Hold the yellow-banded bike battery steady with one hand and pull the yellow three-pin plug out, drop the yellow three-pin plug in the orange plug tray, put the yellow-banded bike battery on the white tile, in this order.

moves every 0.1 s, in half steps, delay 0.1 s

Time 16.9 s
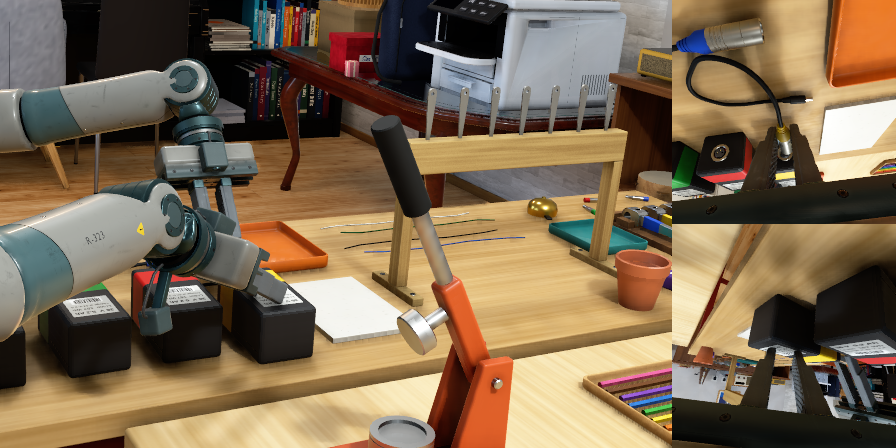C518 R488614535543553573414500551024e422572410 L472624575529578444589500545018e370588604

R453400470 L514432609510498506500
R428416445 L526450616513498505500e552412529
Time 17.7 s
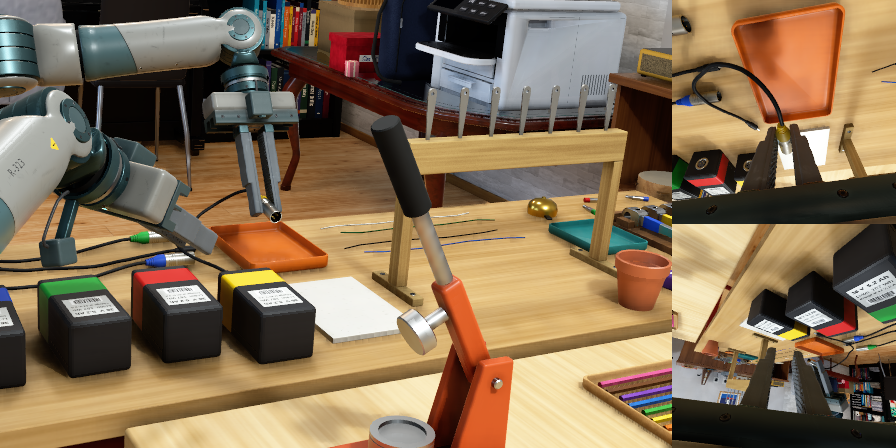C518 R464594516543556571414500552024e423568383 L484616611523585453589502546018e390563610

R438482451e493498454 L511574532
R462490470 L504564512
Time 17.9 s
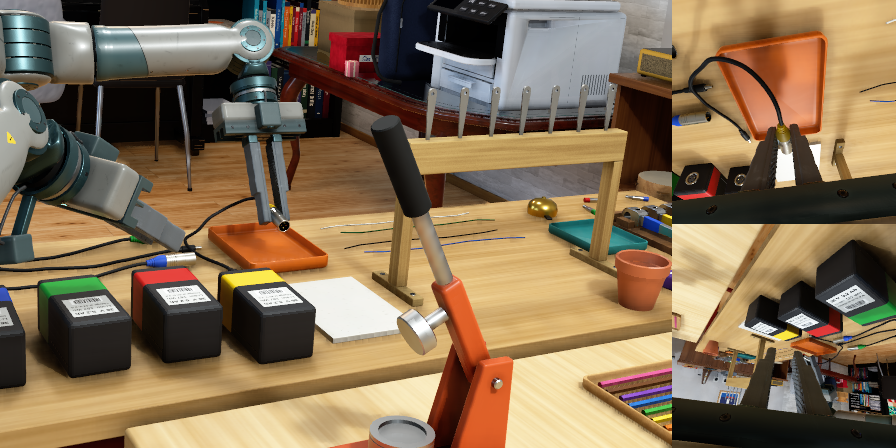C518 R459592512543556571414500552024e423568381 L485621616523586455588501547018e392563610

L501550503
L497530498
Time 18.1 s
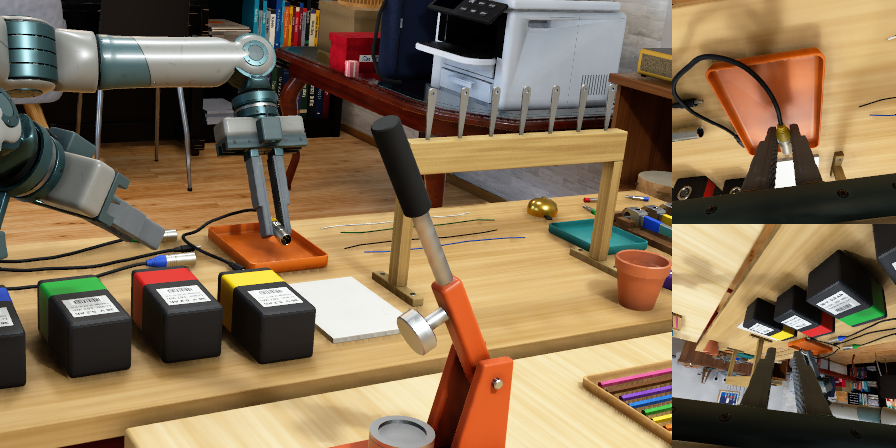C518 R455591509543556571414500551024e422567377 L486627617524586456588500548018e394566608

L497514498
R496498500
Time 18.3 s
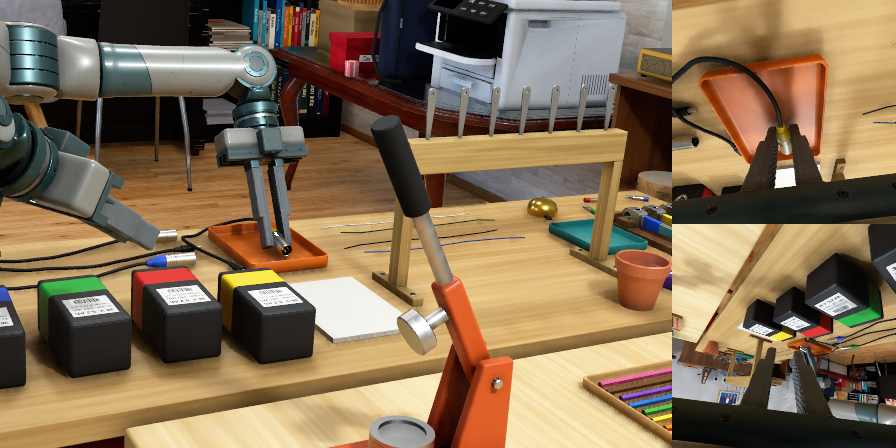C518 R454591509543556571414500551024e422567377 L486630617524586456588500548018e394567608

hold
hold
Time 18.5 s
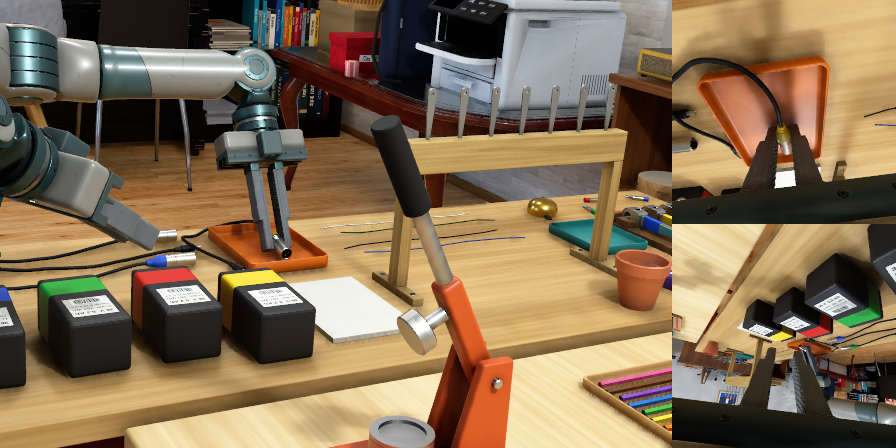C518 R454591509542556571414500551024e422567377 L486630617524587456588500548018e394567607

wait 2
L495496497
L492494498
L490494497
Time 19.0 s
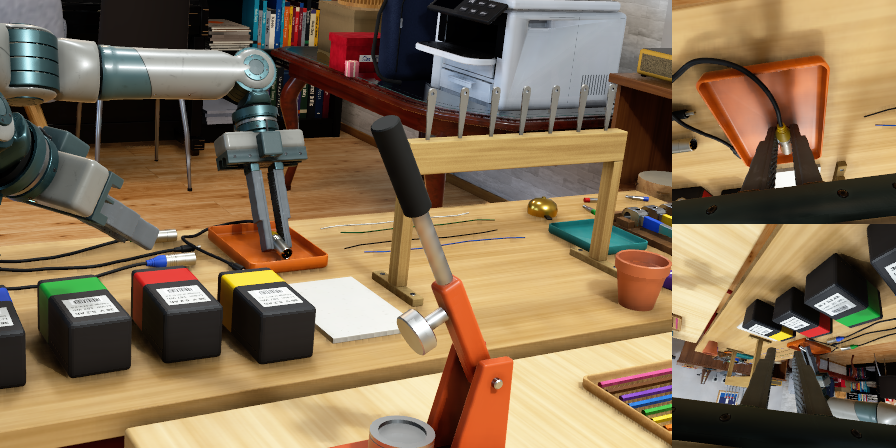C518 R454591509542556571414500551024e422567377 L486630617524587456588500548018e394567608

hold
hold
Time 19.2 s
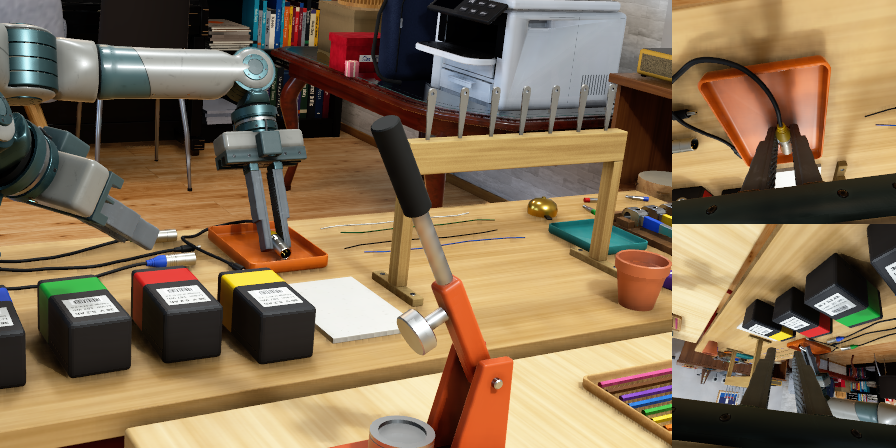C518 R454591509542556571414500551024e422567377 L486630617524587456588500548018e394567608

hold
L497496498500500500528
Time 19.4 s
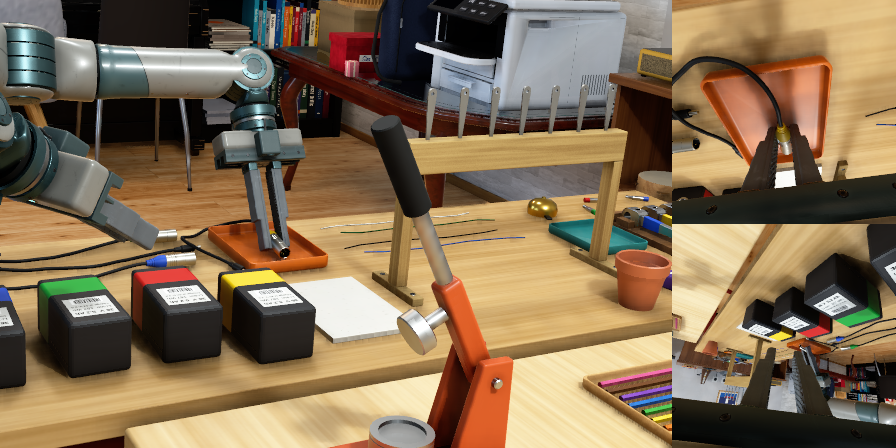C518 R454591509542556571414500551024e422567377 L486630617524587456588500548018e393567608

hold
hold
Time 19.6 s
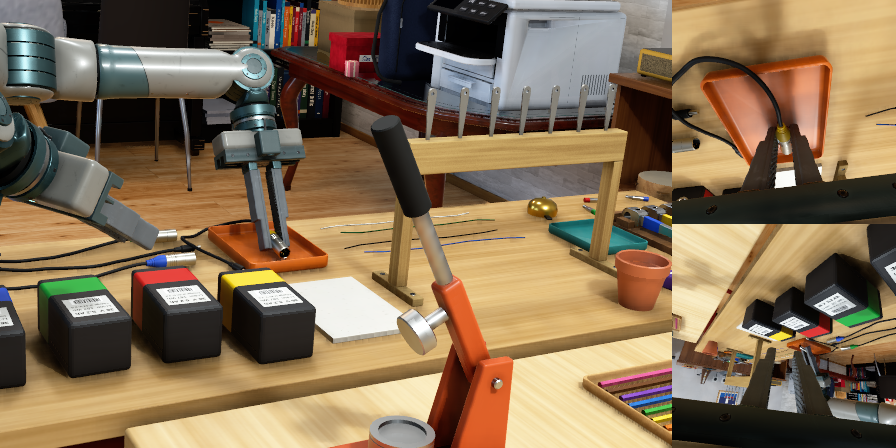C518 R454591509542556571414500551024e422567377 L486630617524587456588500548035e393567608

hold
L496498500500500500503
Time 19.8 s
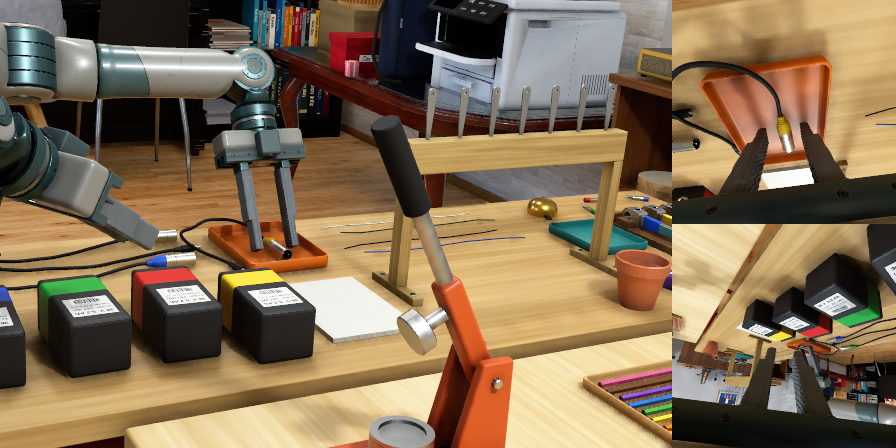C518 R454591509542556571414500551024e422567377 L486630617524587456588500548046e393567608

L496484500502500501500
L496464500503500502505
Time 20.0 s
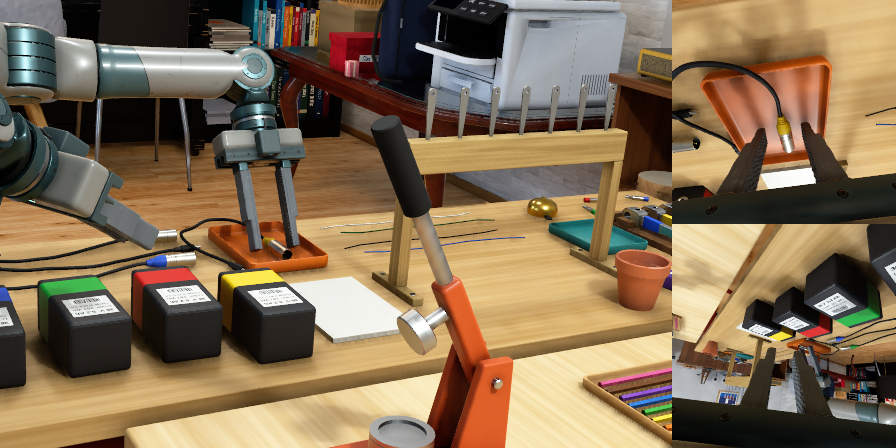C518 R454591509542556571414500551024e422567377 L486630617524587456588500548049e393567608

L495430497509502505500e495454513
L493400496513502505504e492434521
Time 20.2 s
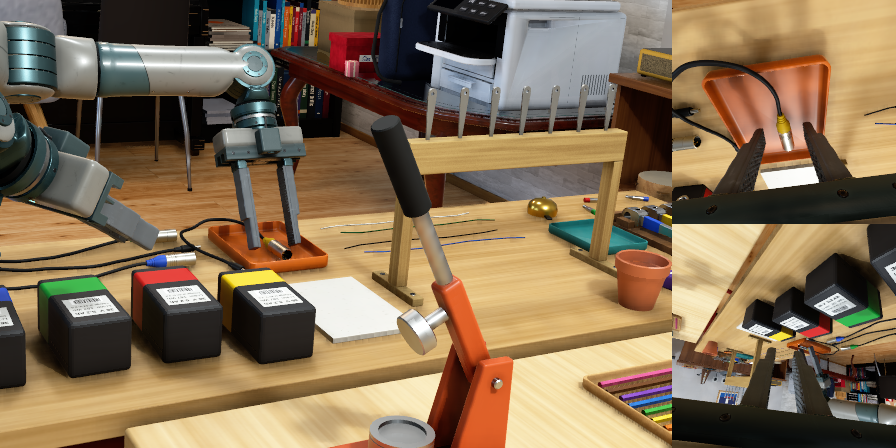C518 R454591509542556571414500551024e422567377 L486628617523587457588500548054e393566608

L493382480516502508500e491426523
L494380455518500509505e493434519
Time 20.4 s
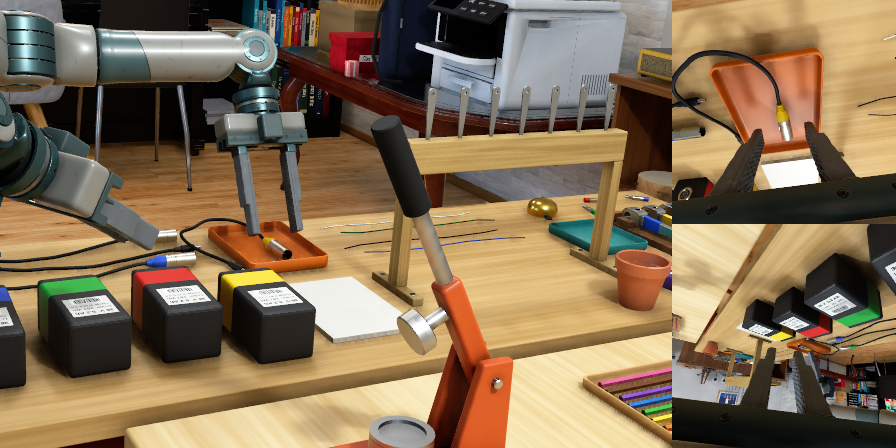C518 R454591509542556571414500551024e422567377 L485619617521589460588500547058e392558611

L494402420519500511500e496454511
L495432392519502511505e499466506
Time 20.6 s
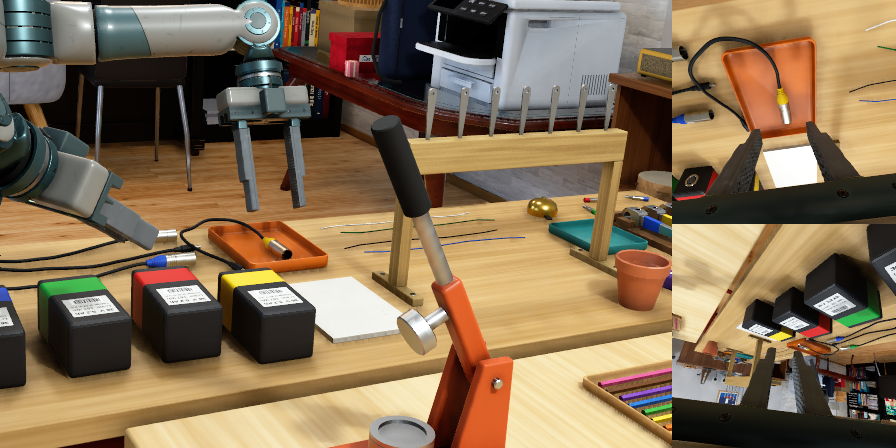C518 R454591509542556571414500551024e422567377 L485612615520591464588500547063e391555612

L495462371519502511500
L498482363517502510505
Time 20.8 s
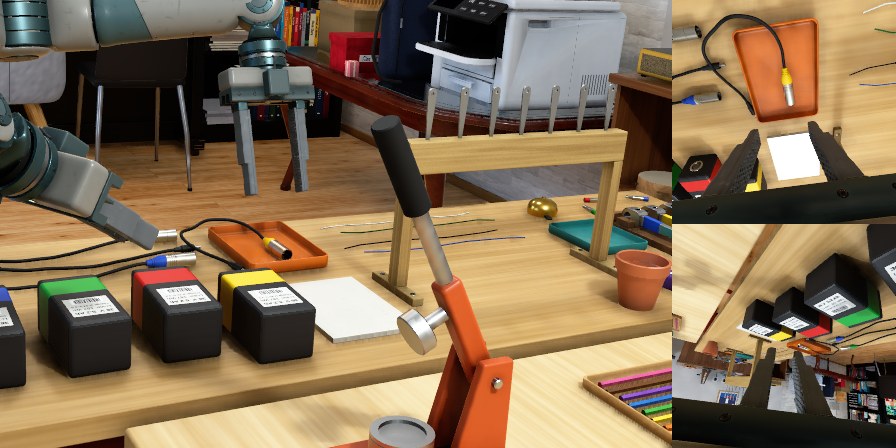C518 R454591509542556571414500551024e422567377 L485605605516594471588500547068e391552613

L498492368515502509500
L497498381514502508500e532362501
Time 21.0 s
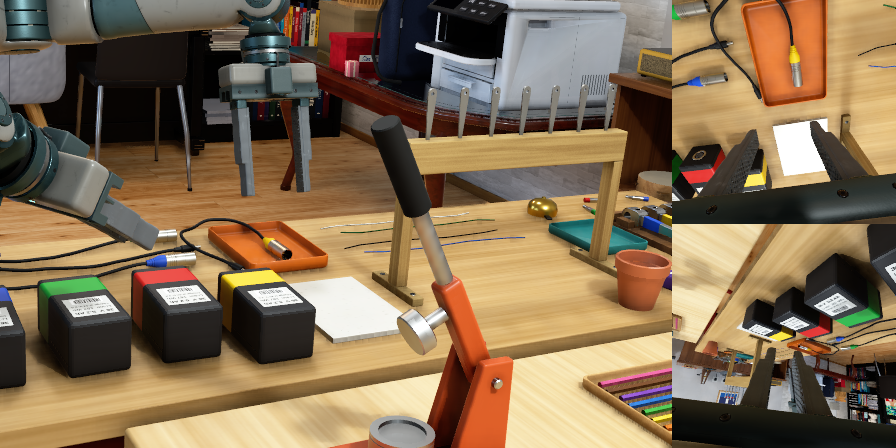C518 R454591509542556571414500551024e422567377 L486604597514596475588500547073e391550613

L494500394512500507505e540328487
R497498498 L493500391514500508500e559316468
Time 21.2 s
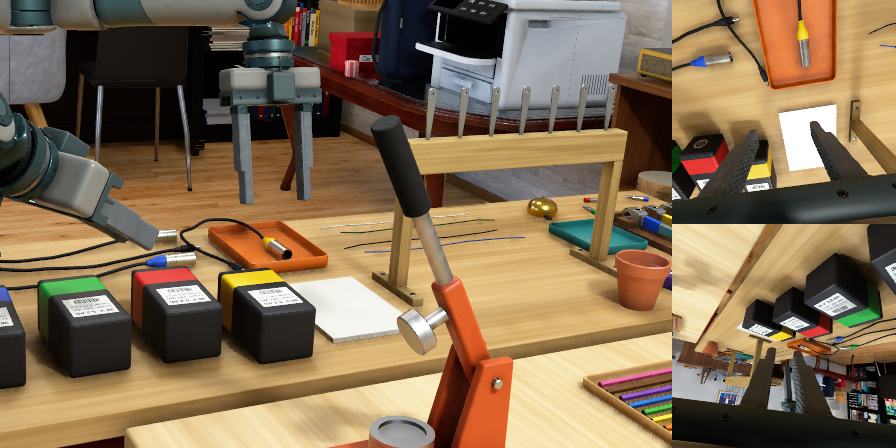C518 R454591509542556571414500551024e422567377 L486604587511597479589500546073e394542613

L496502379514500508505
L497502365515502509500
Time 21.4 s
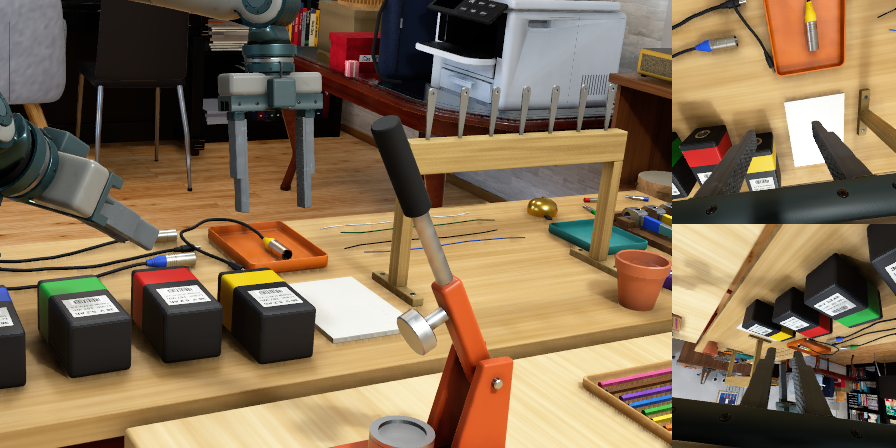C518 R454591509542556571414500551024e422567377 L486604577509598485588500547083e400520609

L498506359515502509505
L498510363515502509500
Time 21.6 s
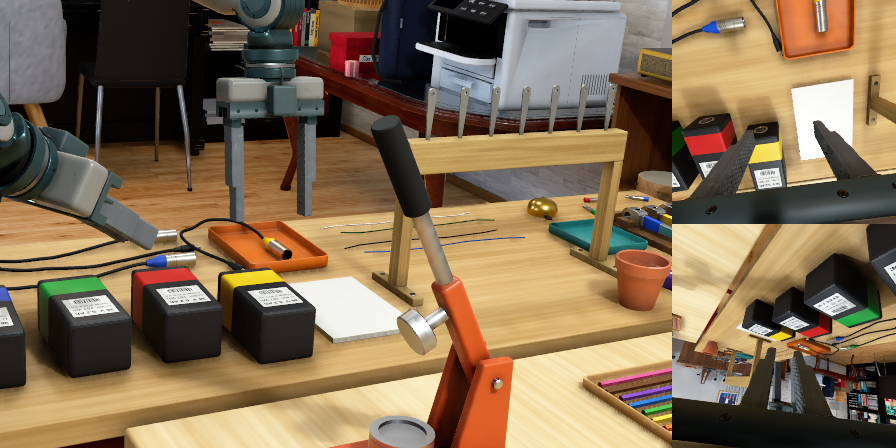C518 R454591509542556571414500551024e422567377 L486604567506599489589500546088e408509603

L499518373515500509500
L498524398512500507500
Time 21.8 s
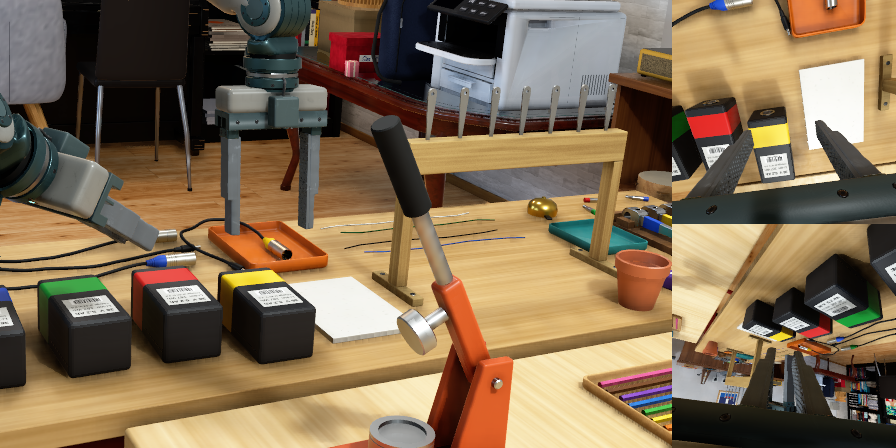C518 R454591509542556571414500551024e422567377 L486604558504600493589500546088e413505599

L498530429509500505500
L497524458
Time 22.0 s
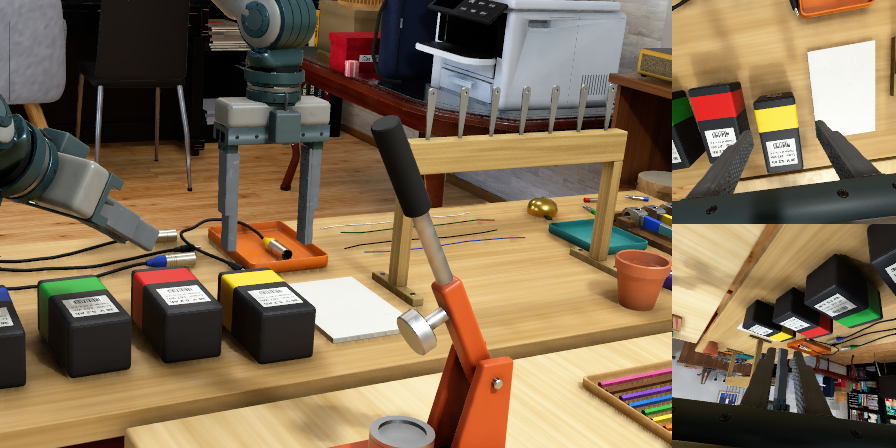C518 R454591509542556571414500551024e422567377 L486607547501600499589500546088e423498588

L497514482502500501500
hold
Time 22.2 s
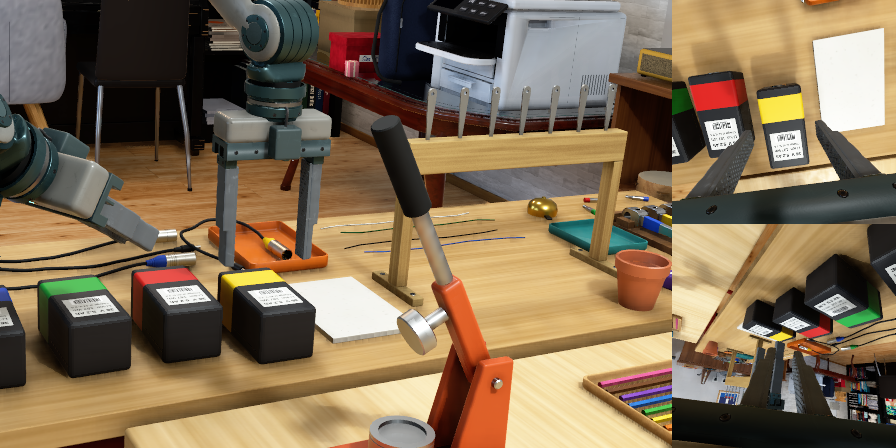C518 R454591509542556571414500551024e422567377 L486609544500600500589500546088e425498586

hold
hold
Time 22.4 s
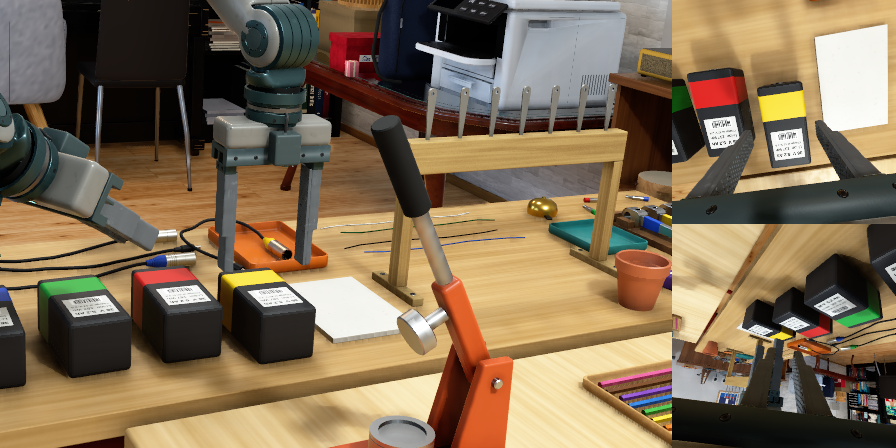C518 R454591509542556571414500551024e422567377 L486610544500600500589500546088e426498586

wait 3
L500496500
hold
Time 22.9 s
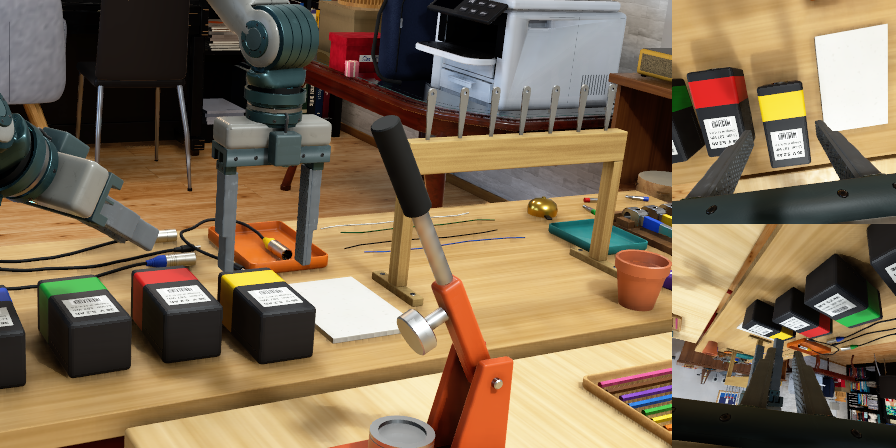C518 R454591509542556571414500551024e422567377 L486610544500600500589500546088e426498586

hold
hold
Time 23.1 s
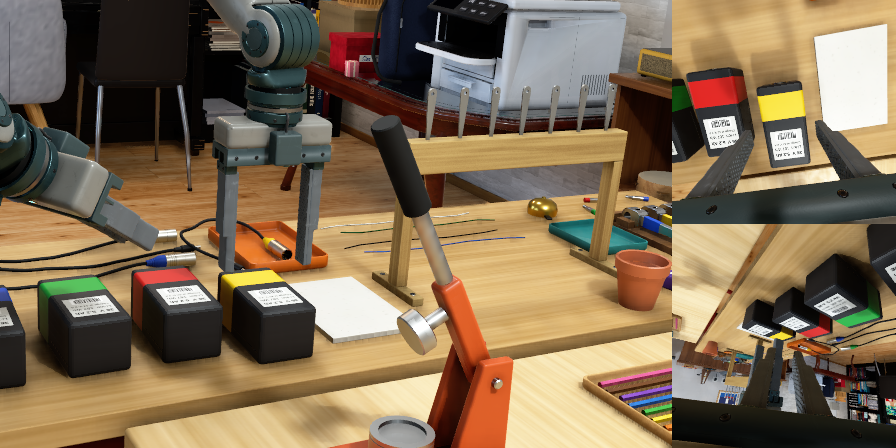C518 R454591509542556571414500551024e422567377 L486610544500600500589500546088e426498586

L497514498500502500500
L496530495
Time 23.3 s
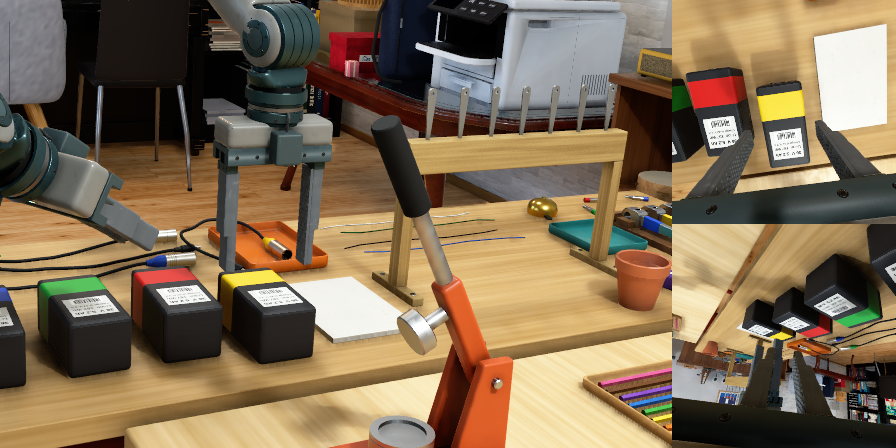C518 R454591509542556571414500551024e422567377 L486610544500600500589500546088e426498586

L496548495
L498560496
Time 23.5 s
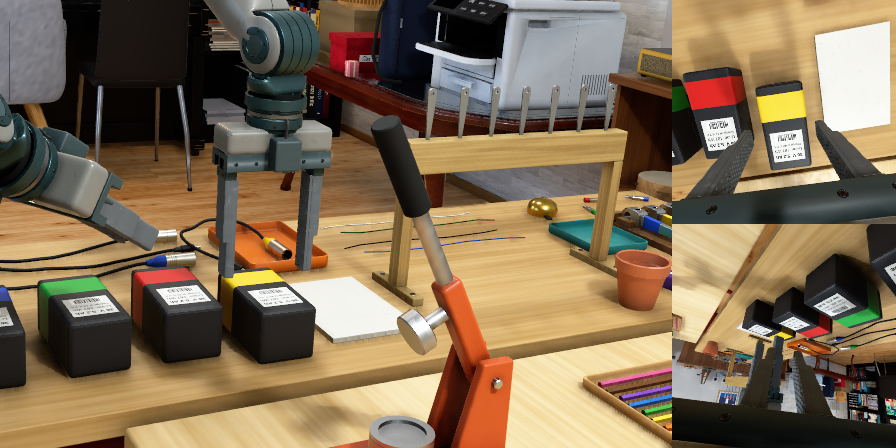C518 R454591509542556571414500551024e422567377 L486612544500600500589500545088e427499586

L497564498
L497564498
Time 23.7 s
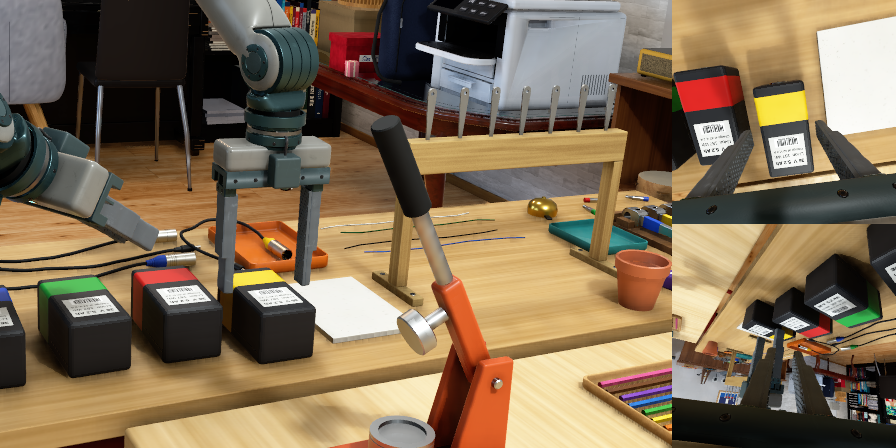C518 R454591509542556571414500551024e422567377 L486618544499600500589501545088e428500585

L496554500
L497542501
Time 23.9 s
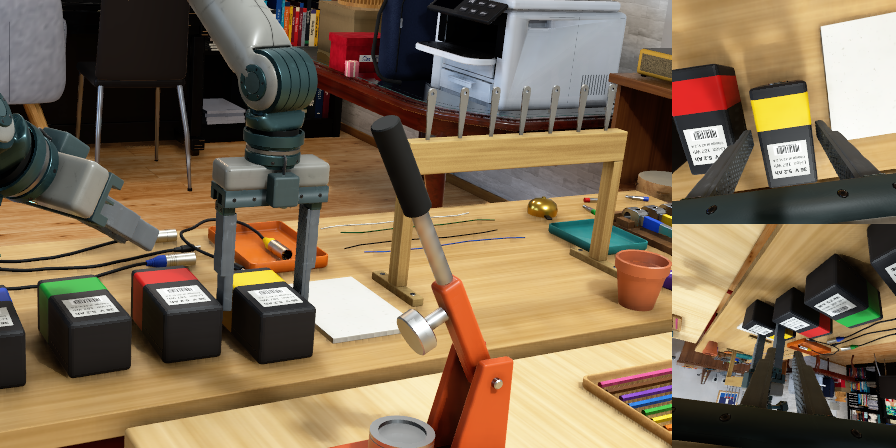C518 R454591509542556571414500551024e422567377 L486624544499600500589501545088e431504583

L498524499
hold
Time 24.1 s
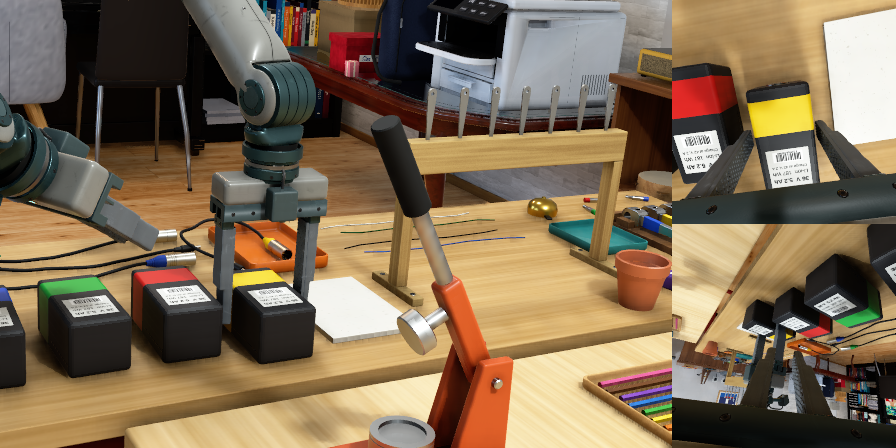C518 R454591509542556571414500551024e422567377 L486627544500600500589501545088e432505583

hold
hold
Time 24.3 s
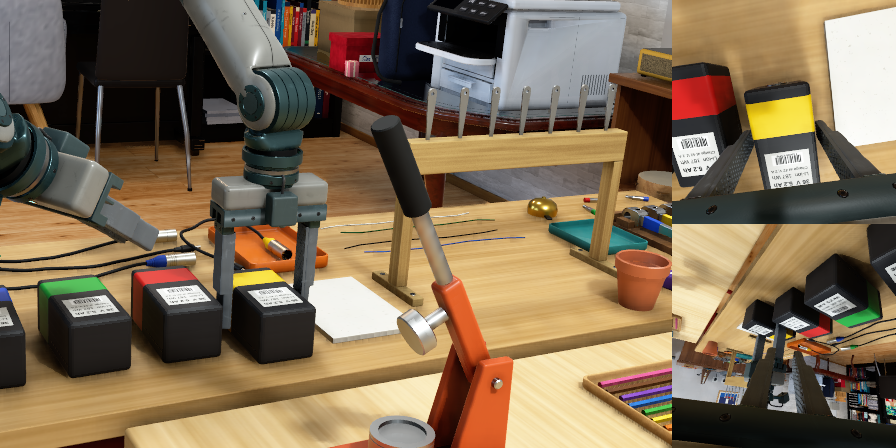C518 R454591509542556571414500551024e422567377 L486627544500600500589500545088e433505582

L497498498501500498460
L496498500501500498460
L498498499501500498460
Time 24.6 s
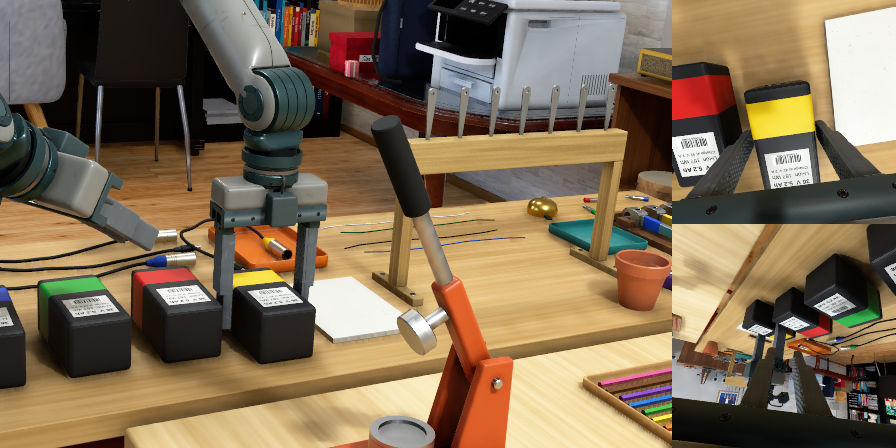C518 R454591509542556571414500551024e422567377 L486628544500600500589500545070e433505582

L497498501500500500490
L497494501500500500490
L497478501500500500490
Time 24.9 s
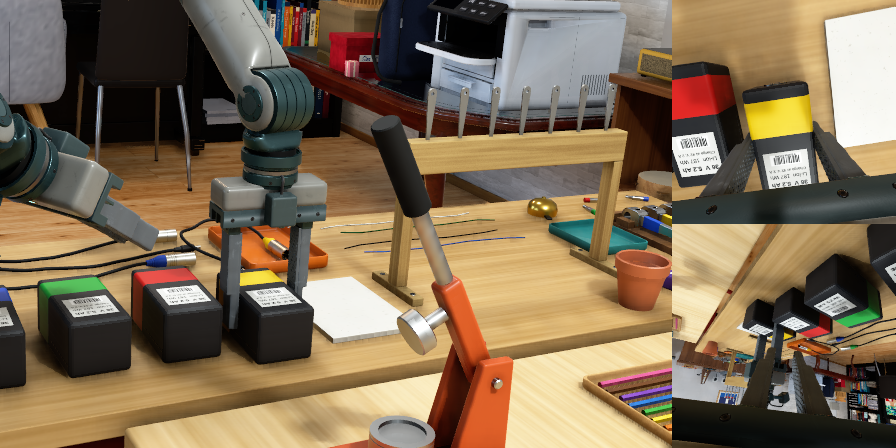C518 R454591509542556571414500551024e422567377 L486628544500600500589500545070e433505582

L497458501
L499444497
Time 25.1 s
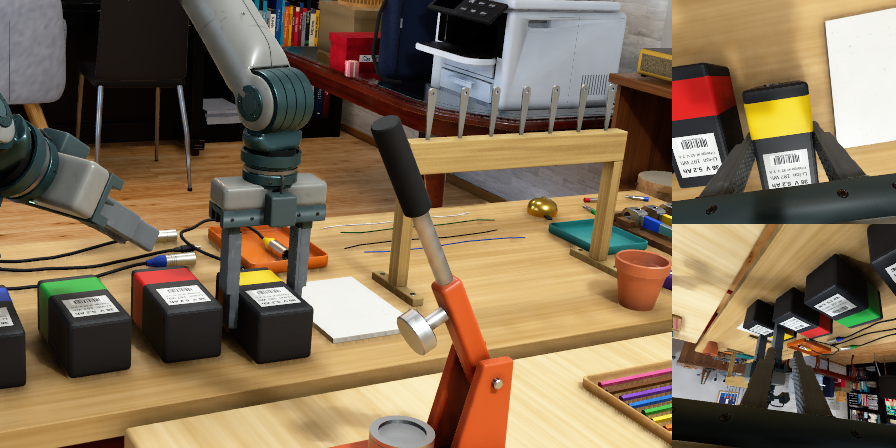C518 R454592509542556571414500551024e422567377 L486627544500600500589500545070e432505583

L499438495
L496448495
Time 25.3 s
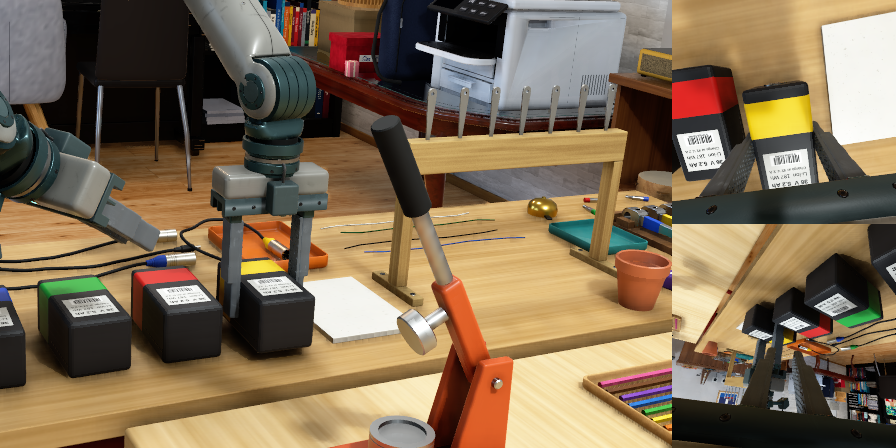C518 R454591509542556571414500551024e422567377 L486622544500600500589500545070e430503584

hold
L498480499
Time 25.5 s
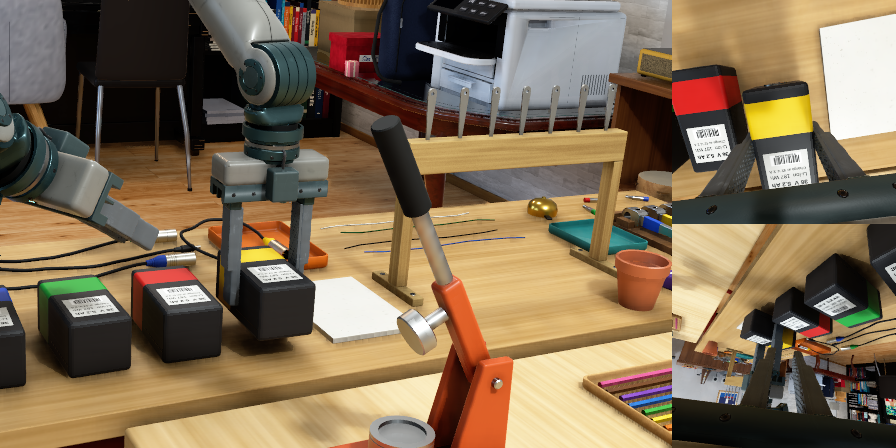C518 R454591509542556571414500551024e422567377 L486620544500600500589500545070e430502584

hold
hold
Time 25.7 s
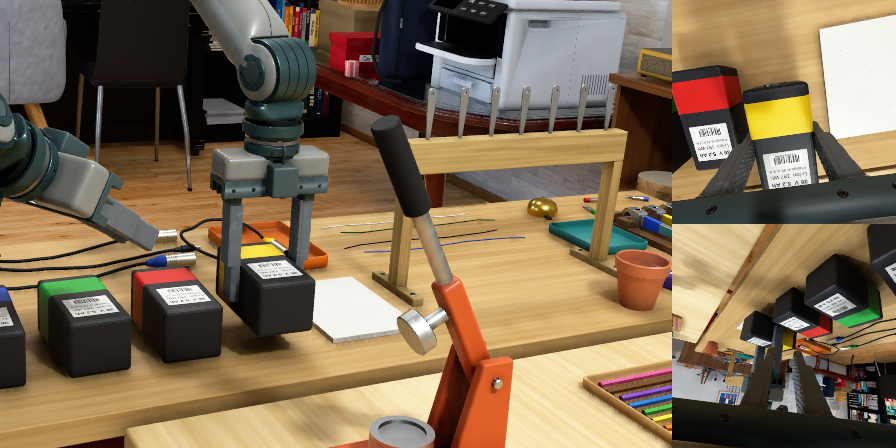C518 R454591509542556571414500551024e422567377 L486619544500600500589500545070e429501584

hold
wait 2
L495490497
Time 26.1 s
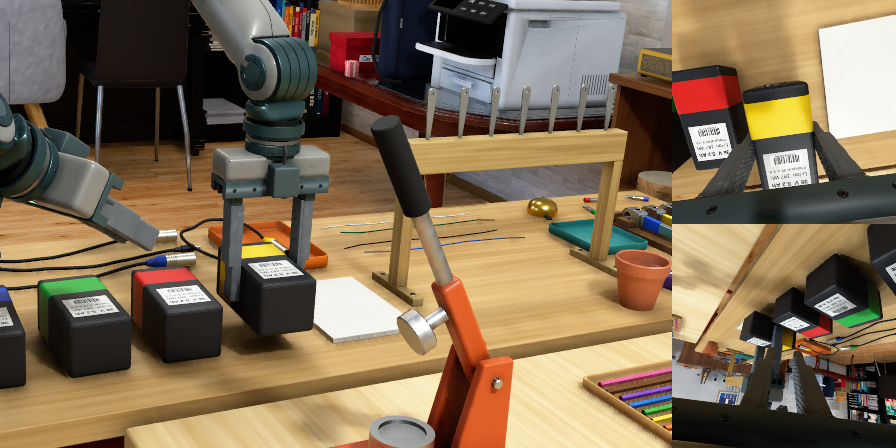C518 R454591509542556571414500551024e422567377 L486619544500600500589500545070e429501584

hold
hold
hold
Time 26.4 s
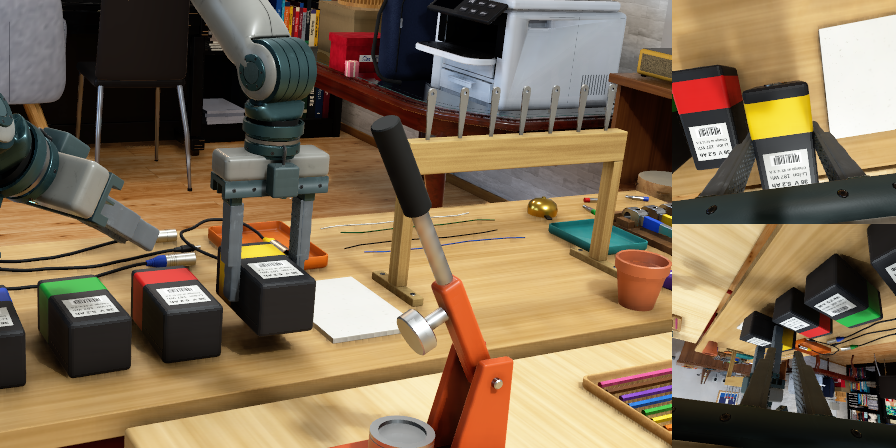C518 R454591509542556571414500551024e422567377 L486619544500600500589500545070e429501584

hold
L510490511
L524488526
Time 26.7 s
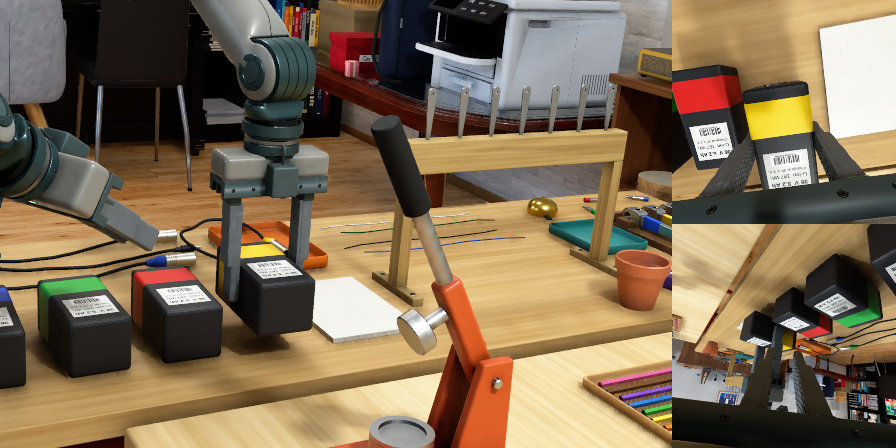C518 R454591509542556571414500551024e422567377 L486619544500600500589500545070e429501584

L545488550
L561490569501498498500
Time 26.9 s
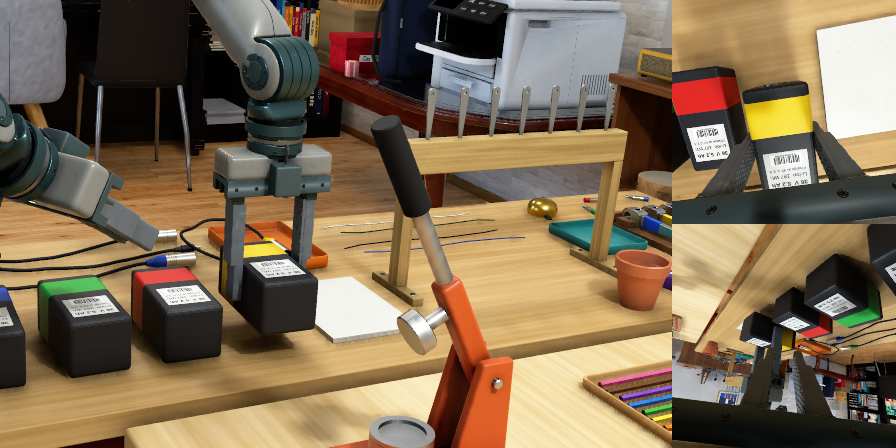C518 R454591509542556571414500551024e422567377 L487619545500600500589500545070e429502585

L573490584
L577492590501496498500
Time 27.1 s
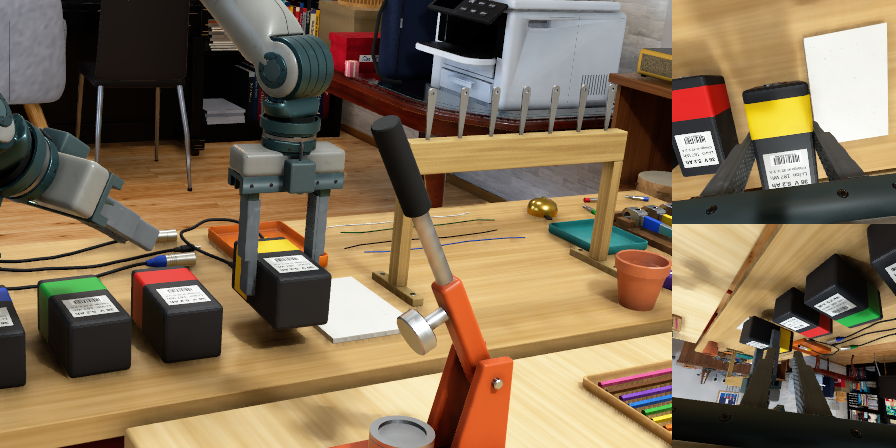C518 R454591509542556571414500551024e422567377 L492619550500600500589500545070e429504585

L574498586
L566506577
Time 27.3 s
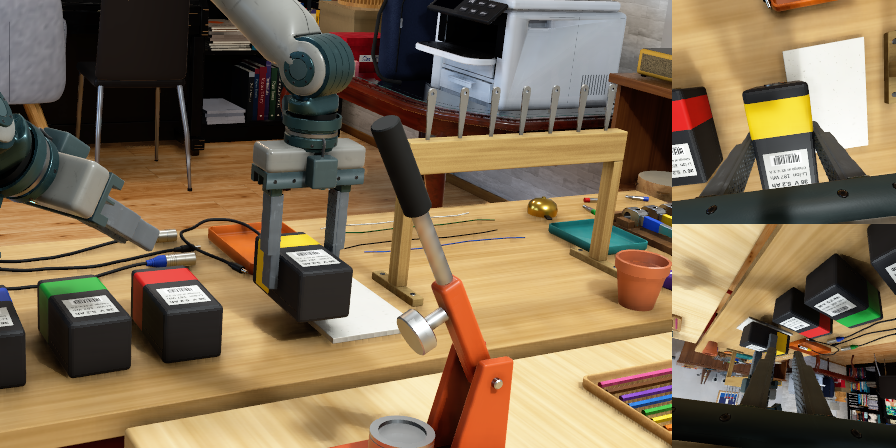C518 R454591509542556571414500551024e422567377 L498619557500600500589501546070e430506585

L549514555501498498500
L531520535
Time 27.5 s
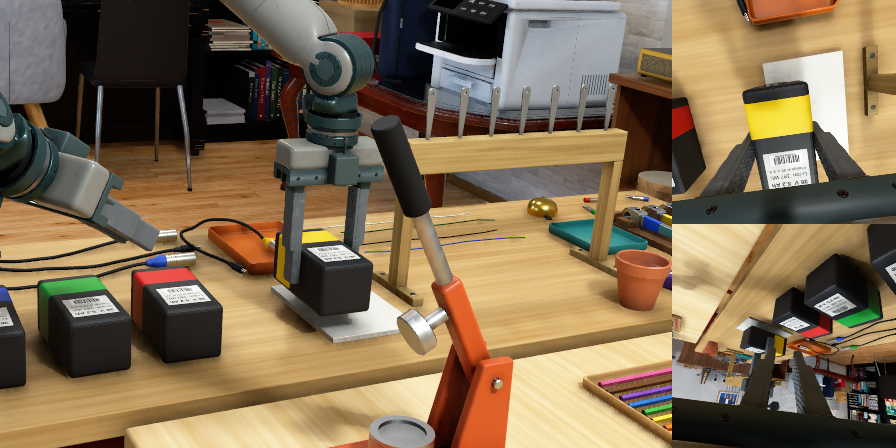C518 R454591509542556571414500551024e422567377 L504620564499600500588501547070e432509584

L514520515
L503516507
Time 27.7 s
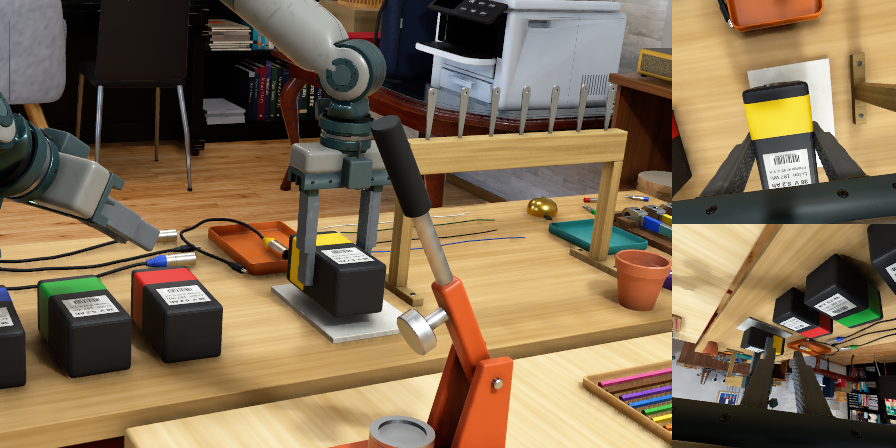C518 R454592509542556571414500551024e422567377 L507622568500600500588501547070e434512583

L498506499
hold
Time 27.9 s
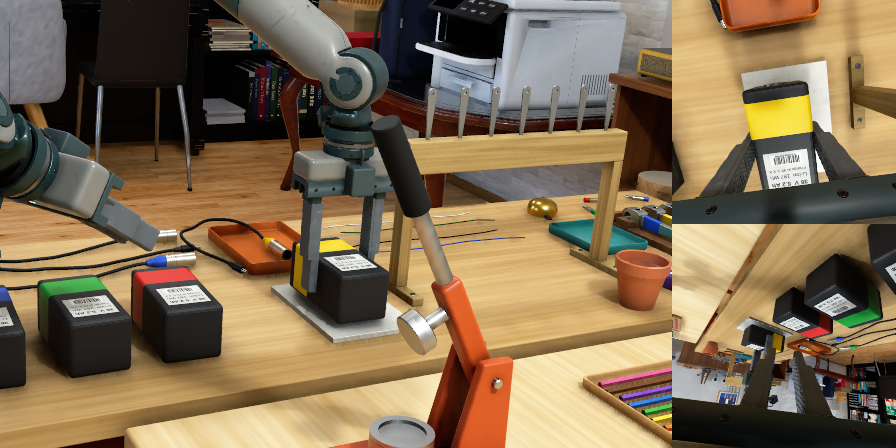C518 R454591509542556571414500551024e422567377 L508625569500600500588500547070e435513583

hold
hold
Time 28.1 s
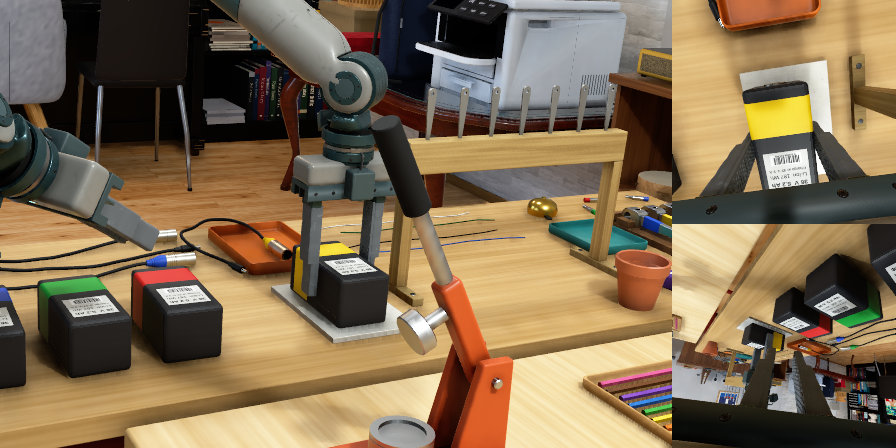C518 R454591509542556571414500551024e422567377 L508625569500600500588500547070e435514582

hold
L497496498500500500522
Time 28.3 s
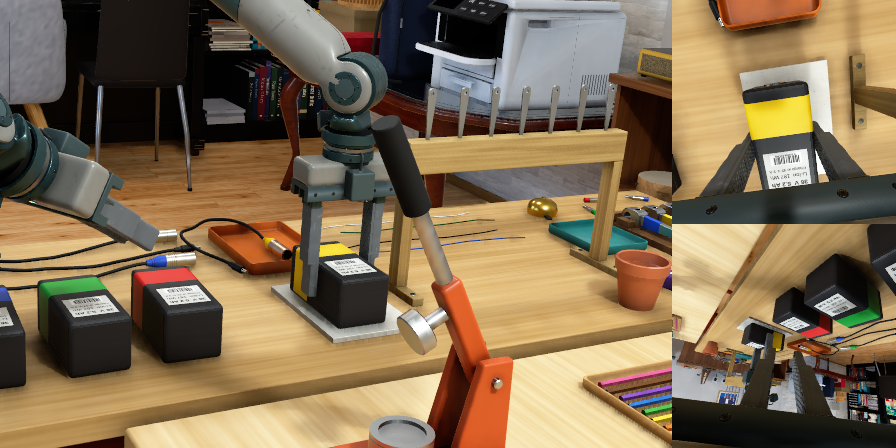C518 R454591509542556571414500551024e422567377 L508625569500600500588500547070e435514582

hold
hold
